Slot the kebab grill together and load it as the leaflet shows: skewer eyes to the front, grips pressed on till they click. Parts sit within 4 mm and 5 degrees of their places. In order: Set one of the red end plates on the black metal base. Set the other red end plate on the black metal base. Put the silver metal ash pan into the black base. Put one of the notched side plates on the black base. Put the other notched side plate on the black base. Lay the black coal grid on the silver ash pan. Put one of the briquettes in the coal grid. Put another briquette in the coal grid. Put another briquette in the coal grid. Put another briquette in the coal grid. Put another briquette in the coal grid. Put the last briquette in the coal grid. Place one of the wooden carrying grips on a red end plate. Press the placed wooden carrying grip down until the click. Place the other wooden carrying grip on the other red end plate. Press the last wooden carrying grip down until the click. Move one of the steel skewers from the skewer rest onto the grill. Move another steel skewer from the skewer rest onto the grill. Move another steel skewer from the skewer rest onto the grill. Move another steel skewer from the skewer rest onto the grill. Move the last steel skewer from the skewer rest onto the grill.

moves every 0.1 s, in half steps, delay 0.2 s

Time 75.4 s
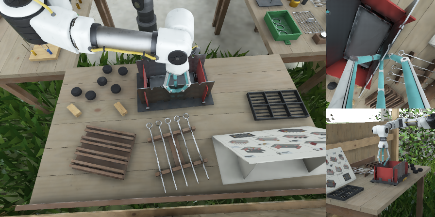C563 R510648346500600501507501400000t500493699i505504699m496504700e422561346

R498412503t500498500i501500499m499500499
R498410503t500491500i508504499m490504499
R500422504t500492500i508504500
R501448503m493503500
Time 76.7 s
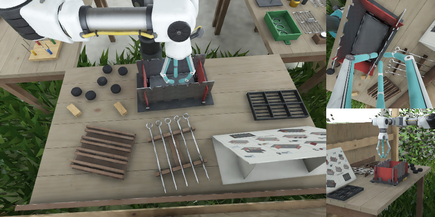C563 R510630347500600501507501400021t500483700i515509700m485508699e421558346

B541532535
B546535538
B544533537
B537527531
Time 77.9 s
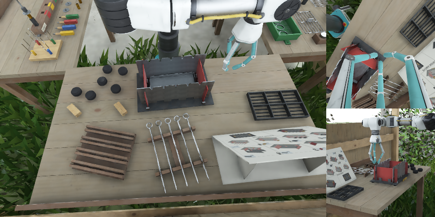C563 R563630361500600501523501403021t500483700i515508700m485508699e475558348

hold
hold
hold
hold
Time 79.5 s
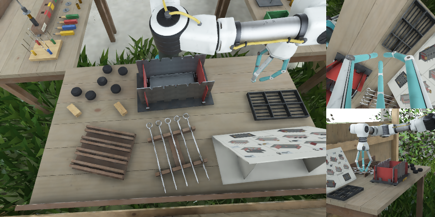C563 R595641353500600501514501401021t500483700i515508700m485508699e506577349

R615540470497510498500
R602534472497508498500
R582528479498508499500
R563520484
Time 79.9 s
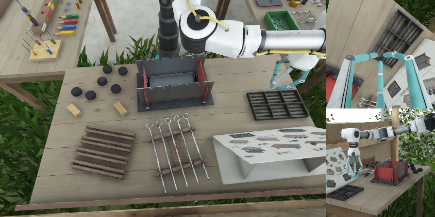C563 R614648348500600501508501400021t500483700i515508700m485508699e525581355

R537510492
R518504497
hold
hold
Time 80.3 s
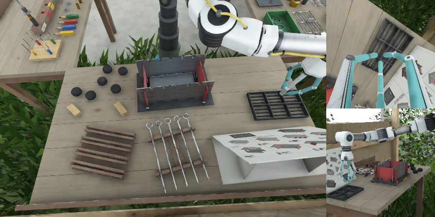C563 R626653344499600501505501400021t500483700i515508700m485508699e538582360

R499496502498500499500
hold
R497498501
R498510496
R496526486
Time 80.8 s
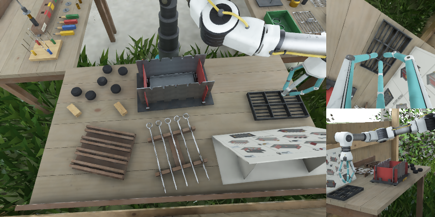C563 R627653344500600500505500400021t500483700i515508700m485508699e538582361

R497548477
R497564473498502499500
R497574477
R496578486
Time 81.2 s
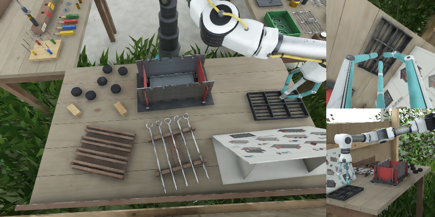C563 R627658341500600500505500400021t500483700i515508700m485508699e539583361

R496568495
R498554499
R497532501
hold
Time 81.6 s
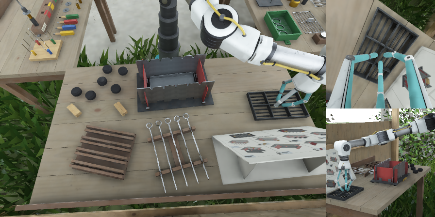C563 R627670339500600500504500400021t500483700i515508700m485508699e540586363

hold
hold
Rt500504499i498499500m502499500
Rt500506499i496498500m504498500
Rt500505500
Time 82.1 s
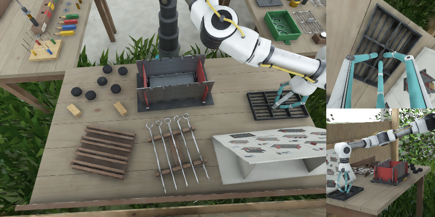C563 R627672338501600500504500400021t500483700i514508699m485508699e540588364

Rt500504500i496498500m503498500
R498500503t500498500i497498500m503498500
Rt500498500i497498501m503498501
Ri497498501m503498501
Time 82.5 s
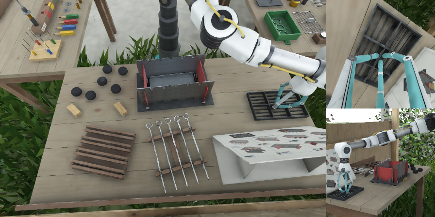C563 R627672338501600499504499400012t500488700i511506699m489506699e540588364

Ri496498500m504499500
Ri495498500m505498500
Ri496498500m505498500
R498496503t500506498i493496497m507496497
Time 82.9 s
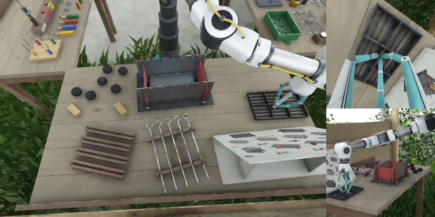C563 R627673338500600500504500400007t500486700i506503700m493504700e540588364

Rt500520493i477487488m523487488
Rt500501500i497499499m503499499
Rt500511496i482490492m518491492
Rt500523489i467482481m532482481
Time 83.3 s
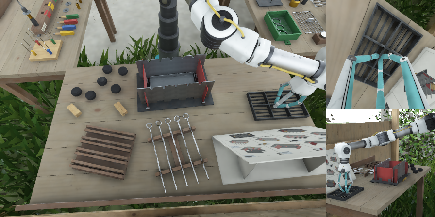C563 R627673339500600500504500400000t500489699i504501699m496502699e540588364

Rt500532485i458477473m541477473
R498492503t500530486
R499478502
R499458502
R499426502
R497394505
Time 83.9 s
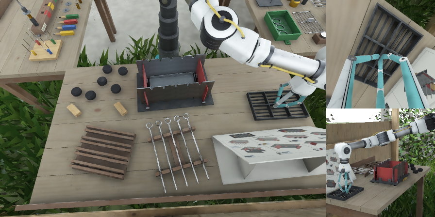C563 R626673338500600500504500400000t500490698i503501699m497501699e540588364

R489364507
R479352508
R461350512
R441358517
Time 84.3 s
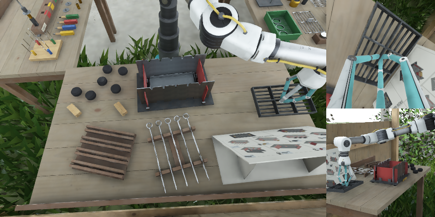C563 R626659338501600499504499400000t500491698i503501699m497501699e538584361

R418372521
R400388524501498503500
R382408530
R371426533502498501500
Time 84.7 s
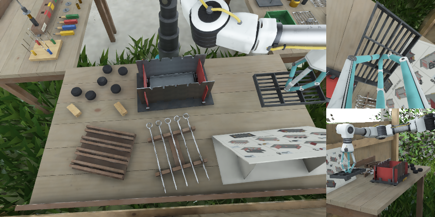C563 R617638340501600499504499400000t500491697i503501699m497501699e530576355

R364444534502498501500
R359458535
R356470536502498501500
R356480536
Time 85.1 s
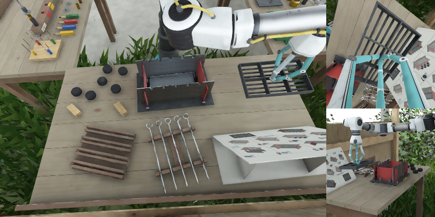C563 R598628345501600499505499400000t500491697i503501699m497501699e512572349

R356488536502498501500
R353492537
R355496538
R355498538501498503500
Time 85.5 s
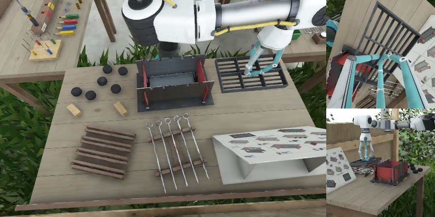C563 R576626349501600499506499400000t500491697i503501699m497501699e489565347

R356500536
R356502536502498501500
R356502536502498501500
R356502536
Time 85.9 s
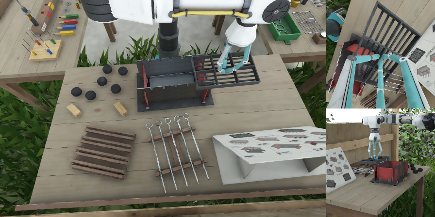C563 R553628354500600499507499400000t500491697i503501699m497501699e467551350

R356502536e383404589
R359502535502498501500e388418596
R364502534
R376500534
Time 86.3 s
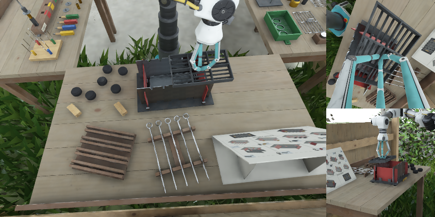C563 R531629359500600499508499400000t500491697i503501699m497501699e447533362

R398500528
R422496522
R452496514
hold
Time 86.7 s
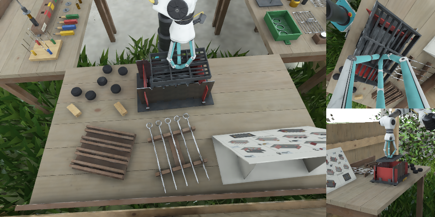C563 R512631363500600499509499400000t500491697i503501699m497501699e432523377

R492492505
hold
hold
hold
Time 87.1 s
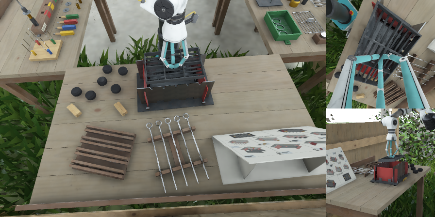C563 R507631364500600500509500400000t500491697i503501699m497501699e428520382

hold
hold
R502492504
hold
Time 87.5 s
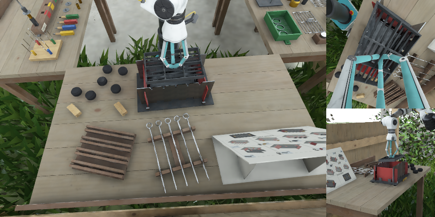C563 R507631364500600500509500400000t500491697i503501699m497501699e428520382

hold
hold
hold
R498506503497500498500
R496520502493500496500
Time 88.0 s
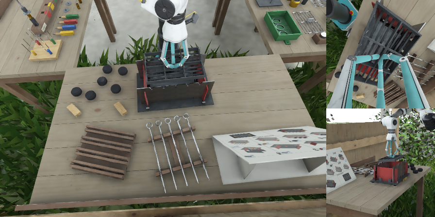C563 R508631364500600500509500400000t500491697i503501699m497501699e428521382

R496530502
R498532503
R500530504
R500532504
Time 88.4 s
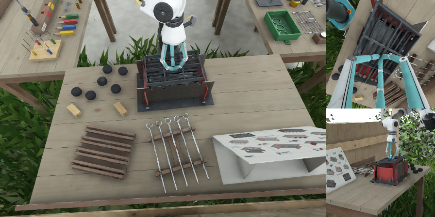C563 R507635364502600497509497400000t500491697i503501699m497501699e428521382

R501542503
R501556503e521528468
R501570503e525534461
R501578503e526538460
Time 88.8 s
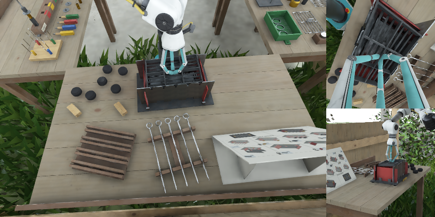C563 R507642364502600497509497400000t500491697i503501699m497501699e430522379

R501578503
R500572504
R500560504
R500546504
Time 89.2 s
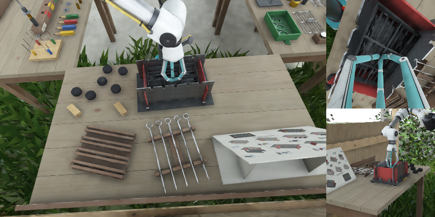C563 R507655364502600497509497400000t500491697i503501699m497501699e434528373

R500526504
hold
hold
hold
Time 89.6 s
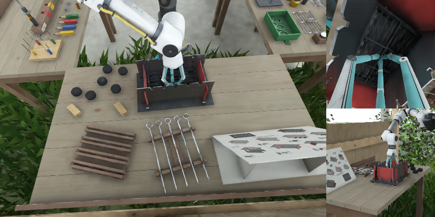C563 R507663364502600497509497400000t500491697i503501699m497501699e438532368

hold
R501488505
R501486505
R503486506500502500500
R503488506
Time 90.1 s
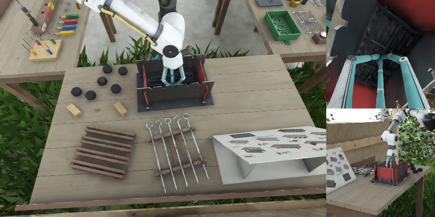C563 R507663364502600497509497400000t500491697i503501699m497501699e439532367

R504494505
R504496505
R502498504
R501496505
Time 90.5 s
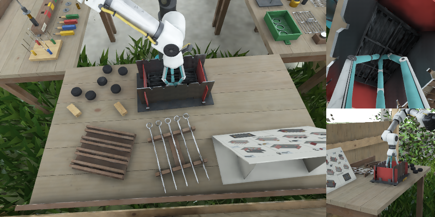C563 R508663364502600497508496400000t500491697i503501699m497501699e439532368

hold
R500492504
hold
hold
R501496503t500515494i478488489m521488489
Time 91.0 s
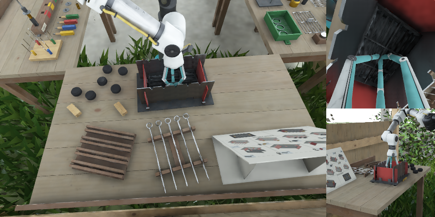C563 R508664365502600497508496400000t500491697i503501699m497501699e439532367

R501492503t500500501i500500501m500500501
R500478504t500499500i501500500m499500500
R500458504t500499499i501500499m499500499
R500430504t500499499i501500499m499500499e469474533
R500406504t500498499i501501499m499501499e459466546
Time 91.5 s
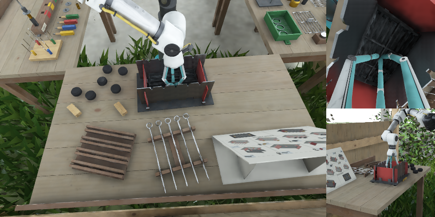C563 R508662364502600497508496400003t500488698i506503700m494503700e439532367

R501390503t500491501i510506500m490506500e451462555
R501386503t500489501i512508500m488508500
R501400503t500492502
R501420503t500498501
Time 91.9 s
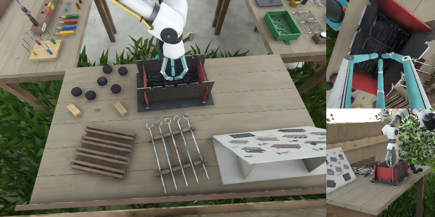C563 R508648365502600496508496400017t500482698i512506699m488506699e434527373

R501450503t500502501
Rt500502500
hold
hold
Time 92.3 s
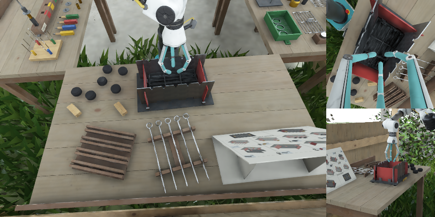C563 R508637365502600496508496400030t500478700i518510700m482511699e429522380

hold
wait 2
B499500498
B497499491
B493496480
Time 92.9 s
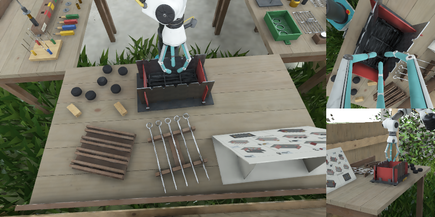C563 R508636365502600497508497400029t500479699i518510700m482511699e429522381

B489494468
B484492458
R497498501 B481490448
B478488440
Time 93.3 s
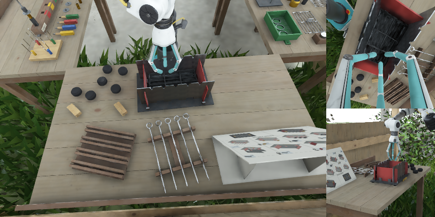C563 R496636364501600497502497400029t500479699i518510700m482511699e420522384

B476488432
B473487426
B471486421
B469486417
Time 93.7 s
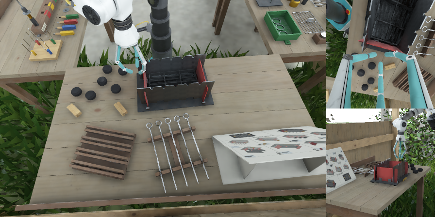C563 R463636365501600497484497401029t500479699i518511700m482511699e394522398

B469486415
B469485415
B470485417
B470486419
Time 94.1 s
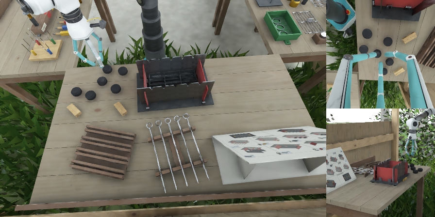C563 R421636377500600496461497408029t500479699i518511700m482511699e362522424

B472487423
B474487429
B477488436
B480490444
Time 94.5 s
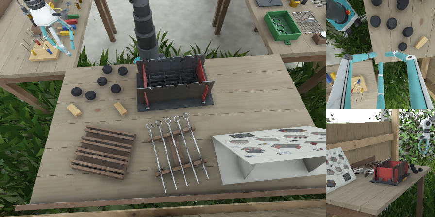C563 R384636398500600496441497419029t500479699i518511700m482511699e336522457

B483492453
B487493464
B491495474
B495497485
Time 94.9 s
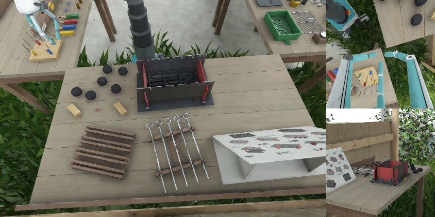C563 R362636416499600496430497429029t500479699i518511700m482511699e323522484

hold
hold
R503498499
hold
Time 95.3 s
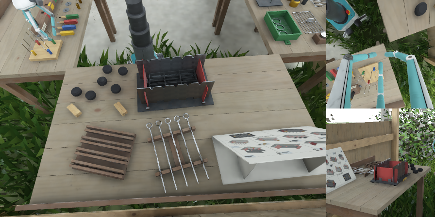C563 R357636421499600496427497432029t500479699i518511700m482511699e320522493

hold
R519502488t500497500i502501500m498501500
R541506473t500492500i507504500m493504500
R571514454t500487500i512507500m488507500
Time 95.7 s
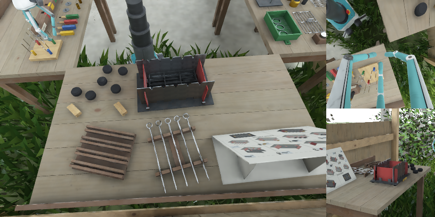C563 R357636420499600497427497432030t500478699i518511700m482511699e320522492

R596518440t500489500i511506500m489506500
R615522431503500499500
R628524429i502501500
R636526431
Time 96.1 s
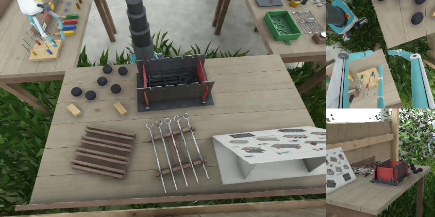C563 R367638414498600497427497431058t500465699i531517700m469518699e318526481

R641526437501502498500
R645524444
R648524450
R650524458
